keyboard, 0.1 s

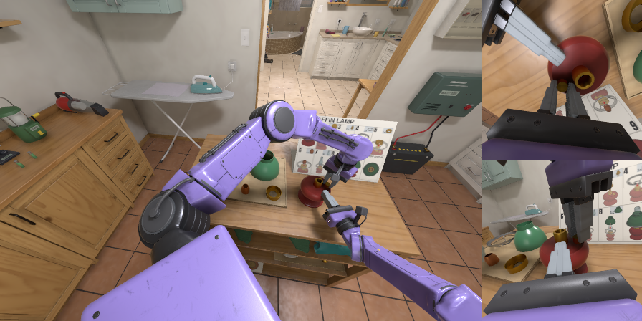R 341 577 369, -17 8 98, 99 0 17, 0. L 373 568 423, 0 100 6, -64 -5 77, 21. Base. Head 57 46. Camera 687, 0 72 70, 100 0 0

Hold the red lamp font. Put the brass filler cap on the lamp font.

L> a1 s2 e12 x21
